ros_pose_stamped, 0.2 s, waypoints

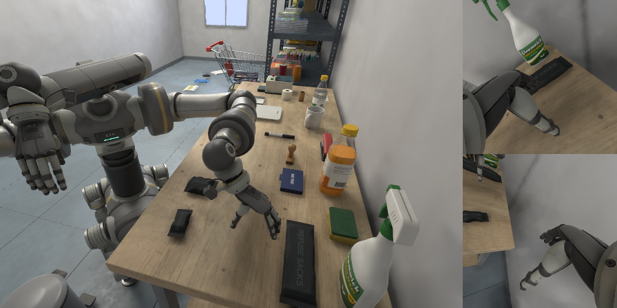R 555 -108 216, 0 0 -100, 100 0 0, 81, tips 13 -10 103, 18 89 104, 3 90 105, -11 90 102, -24 88 86. L 799 242 74, 12 -12 -99, -70 -71 0, 81, tips 13 11 103, 18 -89 104, 3 -90 105, -11 -90 102, -23 -88 85. Camera 1070 23 535, -71 41 -57, 50 87 1
right_pose: {position: {x: 0.5551, y: -0.1083, z: 0.2163}, orientation: {x: 0.707, y: 0.707, z: 0.000, w: 0.000}}
right_gripper: {position: 0.0806}
right_thumb: {thumb_x: 0.0125, thumb_y: -0.0104, thumb_z: 0.1033}
right_index: {index_x: 0.0177, index_y: 0.0890, index_z: 0.1043}
right_middle: {middle_x: 0.0033, middle_y: 0.0896, middle_z: 0.1053}
right_ring: {ring_x: -0.0105, ring_y: 0.0899, ring_z: 0.1022}
right_little: {little_x: -0.0237, little_y: 0.0878, little_z: 0.0858}
left_pose: {position: {x: 0.7990, y: 0.2424, z: 0.0738}, orientation: {x: 0.921, y: -0.379, z: 0.077, w: 0.034}}
left_gripper: {position: 0.0806}
left_thumb: {thumb_x: 0.0126, thumb_y: 0.0107, thumb_z: 0.1030}
left_index: {index_x: 0.0180, index_y: -0.0886, index_z: 0.1044}
left_middle: {middle_x: 0.0032, middle_y: -0.0897, middle_z: 0.1053}
left_ring: {ring_x: -0.0109, ring_y: -0.0903, ring_z: 0.1023}
left_little: {little_x: -0.0233, little_y: -0.0879, little_z: 0.0855}

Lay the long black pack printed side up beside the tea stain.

right_pose: {position: {x: 0.5551, y: -0.1085, z: 0.2163}, orientation: {x: 0.707, y: 0.707, z: 0.000, w: 0.000}}
left_pose: {position: {x: 0.8394, y: 0.2765, z: 0.0734}, orientation: {x: 0.921, y: -0.379, z: 0.080, w: 0.033}}
left_thumb: {thumb_x: 0.0126, thumb_y: 0.0110, thumb_z: 0.1036}
left_index: {index_x: 0.0180, index_y: -0.0889, index_z: 0.1047}
left_middle: {middle_x: 0.0032, middle_y: -0.0899, middle_z: 0.1053}
left_ring: {ring_x: -0.0108, ring_y: -0.0896, ring_z: 0.1023}
left_little: {little_x: -0.0231, little_y: -0.0871, little_z: 0.0860}
